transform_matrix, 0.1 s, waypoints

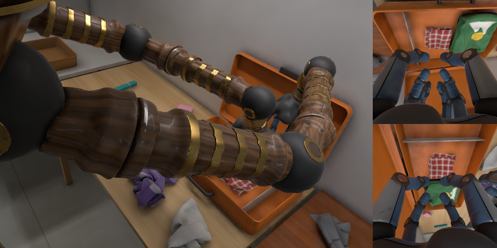R 820 -191 227, -10 17 -98, -68 70 20, 39, tips 0 -30 179, 29 0 179, 0 29 179, -30 0 179. L 685 -189 225, 34 16 -93, -67 73 -12, 40, tips 0 30 179, 30 0 179, 0 -30 179, -30 0 179. Base. Camera 69 -548 850, 54 58 -61, 77 -63 8
right matrix: -0.723 -0.683 -0.102 0.820 -0.689 0.704 0.172 -0.191 -0.046 0.195 -0.980 0.227; gripper: 0.039; thumb: 0.000 -0.030 0.179; index: 0.029 0.000 0.179; middle: 0.000 0.029 0.179; ring: -0.030 0.000 0.179
left matrix: -0.655 -0.673 0.342 0.685 -0.663 0.730 0.165 -0.189 -0.361 -0.119 -0.925 0.225; gripper: 0.040; thumb: 0.000 0.030 0.179; index: 0.030 0.000 0.179; middle: 0.000 -0.030 0.179; ring: -0.030 0.000 0.179
base: 0.000 0.000 0.000

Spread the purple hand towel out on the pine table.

right matrix: -0.723 -0.683 -0.104 0.821 -0.689 0.704 0.172 -0.191 -0.044 0.196 -0.980 0.253; gripper: 0.040; index: 0.030 0.000 0.179; middle: 0.000 0.030 0.179
left matrix: -0.655 -0.672 0.346 0.686 -0.661 0.731 0.167 -0.190 -0.365 -0.119 -0.923 0.251; gripper: 0.041
base: 0.000 -0.001 0.000
